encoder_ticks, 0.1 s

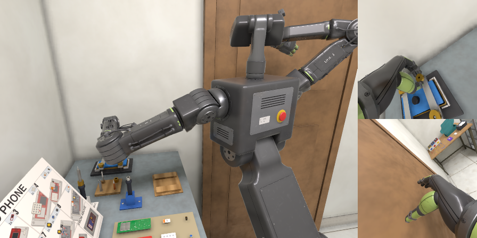R joints 34 144 30 141 -81 115 15, 216 -383 586, 82 -55 -14, -57 -80 -20, 96, tips 15 -12 123, 21 106 124, 4 106 125, -13 107 122, -28 104 102. L joints 30 65 -33 90 74 -52 -9, 509 406 69, 0 1 -100, -94 35 0, 19, tips 15 -30 124, 24 -64 126, 6 -63 125, -10 -43 56, -22 -42 51. Torso joints 434. Base. Camera -529 609 578, 84 -45 -32, -48 -88 -2
2431,3685,2393,3653,1125,3358,2223,96,15,-12,123,21,106,124,4,106,125,-13,107,122,-28,104,102,2389,2790,1667,3069,2887,1455,1945,19,15,-30,124,24,-64,126,6,-63,125,-10,-43,56,-22,-42,51,434,0,0,2048

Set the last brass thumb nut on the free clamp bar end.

2432,3685,2393,3653,1125,3358,2223,96,15,-12,123,21,106,124,4,106,125,-13,107,122,-28,104,102,2384,2786,1665,3065,2884,1463,1943,4,16,-39,122,22,-57,124,6,-60,124,-10,-43,56,-21,-41,52,434,0,0,2048
